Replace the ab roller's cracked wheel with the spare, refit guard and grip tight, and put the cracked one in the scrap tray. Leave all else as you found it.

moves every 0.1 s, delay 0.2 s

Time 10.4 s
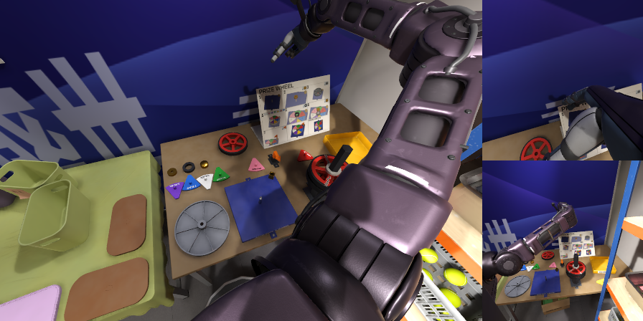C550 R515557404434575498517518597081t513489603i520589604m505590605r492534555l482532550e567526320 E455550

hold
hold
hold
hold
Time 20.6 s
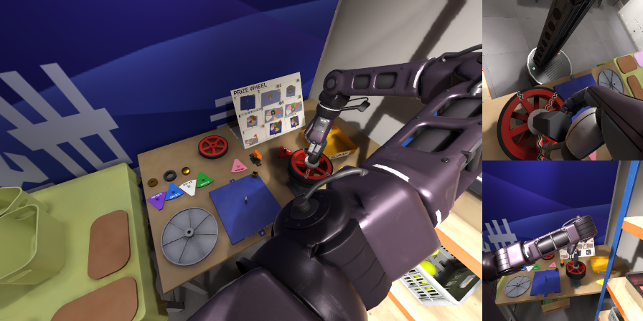C550 R566606354525591534446542427053t514507604i518575605m505569605r492536549l481535545e586529302 E452550

R498499502500536500500t499502500i501496500r500500503
R498499503500547499500r500500502l500500501e496492501
R498499504500554500500l501500501
R499498504500558500500
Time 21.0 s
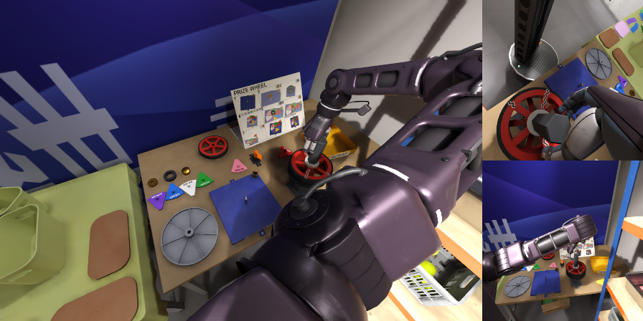C550 R566606354537591520420542458049t513508604i520570605m505570605r492535554l481534548e585528302 E452550

R500499504500559500500r500499501
R501499503500559500500l500500501e492483500
R501499503500558500500
R502498502500559500500l500499501
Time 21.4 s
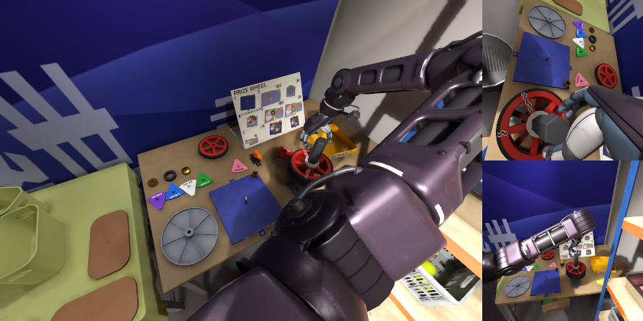C550 R566606355540591486414542529049t513508604i520570605m505570605r492534555l482534549e583522302 E452550

R502498502500559499500e481477505
R503498501500559499500
R503499500501558500500
R503499499501558500500
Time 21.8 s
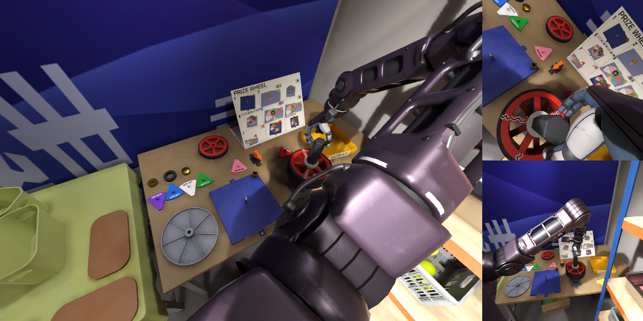C550 R567605355518590461464543583049t512508604i520570605m505570605r492533556l482533550e575513304 E452550

R503499499500559500500e473484511
R503499498500559500500e477489510
R503499497500559500500e480492509
R502498496500559500500e482494508
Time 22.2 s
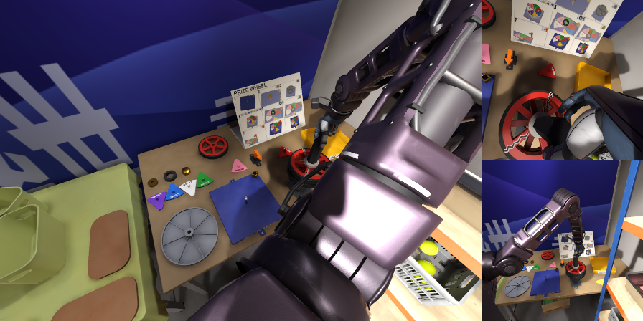C550 R568605355484590461535543583049t512508604i520570605m505570605r492533556l482533550e565506307 E452550

R501498496500559499500e486496506
R501499496500559499500e491499505
R500499495500559500500e497501503
R499499495500560500500e501503502
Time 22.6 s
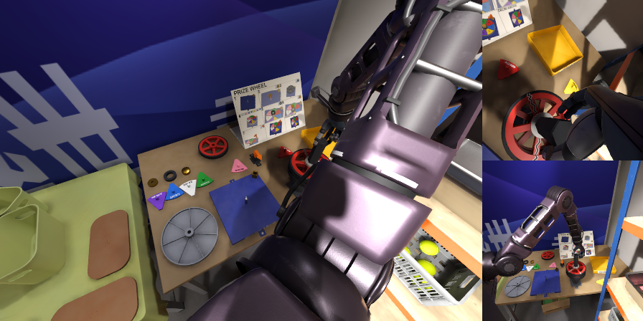C550 R568605354459591489588542523049t512508604i520570605m505570605r492533556l482533550e559503310 E452550

R499499495500558500500t500506500i500495500m500495500e506504500
R498499495500553499500e509506499
R497499496500545499500i500495500m500495500e506505501
R498499497500535500500t500504500i500495500m500495500e500503503
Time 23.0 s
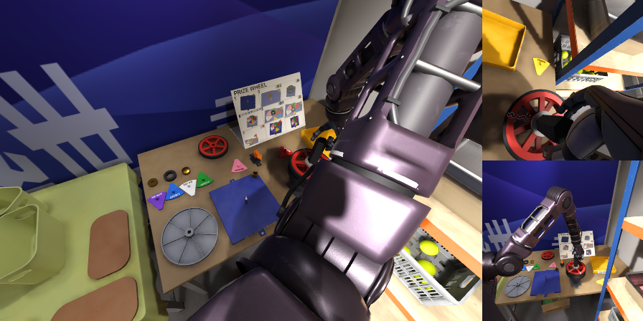C550 R568604354461591517582543462042t512512604i520567605m505566605r492533556l482533550e560504310 E452550

R498499498500525500500t500504500i500495500m500495500
R498499499500512500500i500495500m500495500
Rt501500500i500499500m500499500
R499499500500498500500t501507499i500497499m500497499r500500499l500500499
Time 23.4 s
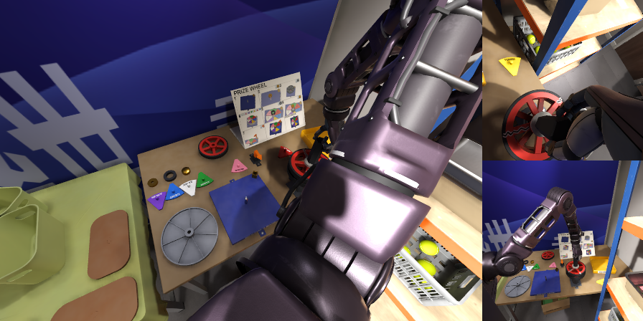C550 R568604353470591530562542434034t512515604i520562606m505562605r492533556l482533550e559504311 E452550

R500499500500496500500t502514498i499494499m500494498r500500497l501500498
R499500500500492500500t502518496i499492498m500492497
R499500500500486500500m500491497l501500498
R500499501501475500500t500517496i499490498m500489497r500500498l501500498
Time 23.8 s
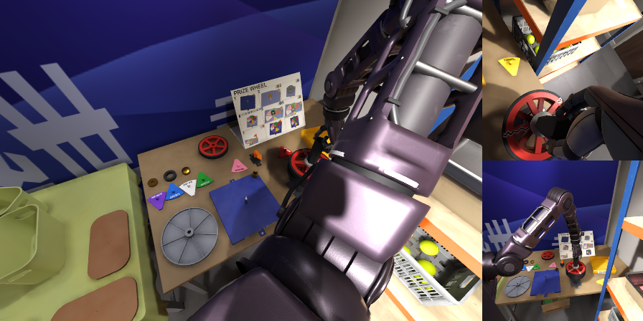C550 R568604354468591527567542439031t514518604i520561605m505562605r492533553l483533548e559504311 E452550

R501499502501463500500t499516496r500500498
R500499503501452500500r500500498l500500498
R499499504500443501500i499491498r500500498l500500498
R498500504500439501500
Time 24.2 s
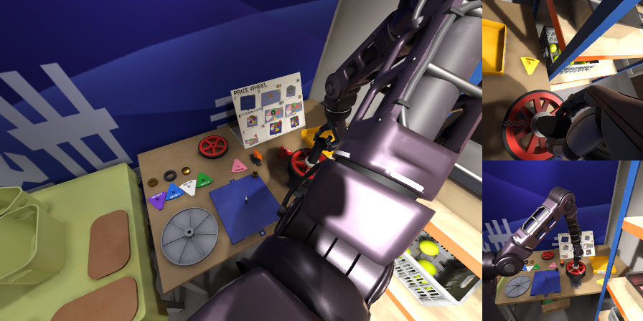C550 R568604354459591511587542475031t514518604i520560605m505562605r492533551l483533546e563505308 E452550

R498500505500438501500r500500498l500500498
R497500504500438500500e523512488
R496499504501437500500e524515488
R494500503500437501500e525519488
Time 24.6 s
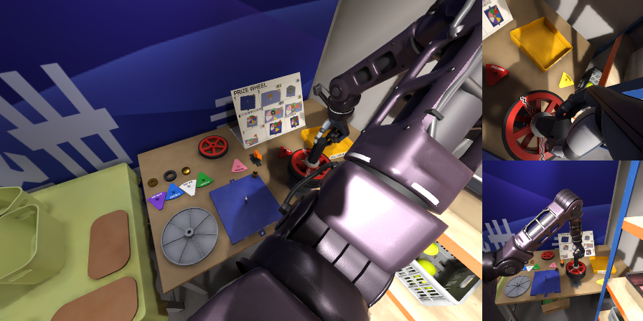C550 R568604355465591476576542549030t513518604i520560605m505562605r492533549l482533544e572509303 E452550

R494500502500438501500i499493499r500501499l500501499
R494500501500438501500
R494499500500438500500
R494500499500437500500
